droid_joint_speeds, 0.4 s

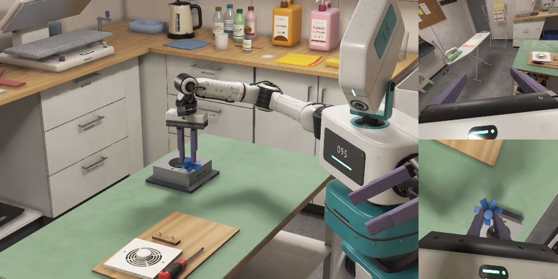R joints 83 82 -67 88 -91 106 -46, 402 -536 124, 0 1 -100, 79 -62 -1, 28. L joints 2 81 64 100 -78 94 -11, 402 492 425, 85 -26 -46, -34 -94 -9, 128. Torso joints 337. Base. Camera 1040 1417 993, -32 -88 -36, -94 35 -1

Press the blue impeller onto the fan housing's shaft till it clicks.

[-0.03, 0.04, 0.04, -0.67, -0.19, -0.02, -0.56, 0.86, 0.00, 0.00, 0.00, 0.00, 0.00, 0.00, 0.00, 0.00, 0.000, 0.000, 0.000, 0.000]
